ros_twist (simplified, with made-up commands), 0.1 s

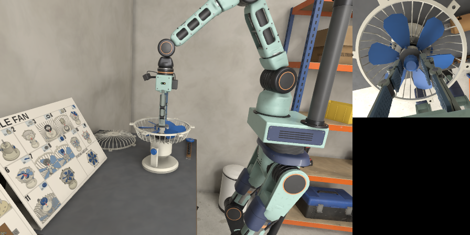R 488 90 207, -1 0 -100, 1 -100 0, 39. Base. Camera 369 941 449, 7 -96 -26, -99 -10 7

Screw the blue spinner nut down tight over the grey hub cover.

twist: {linear: {x: 0.000, y: 0.000, z: 0.000}, angular: {x: -0.01, y: 0.00, z: 2.10}}
gripper: {position: 0.039}
cmd_vel: {linear: {x: 0.000, y: 0.000}, angular: {z: 0.00}}
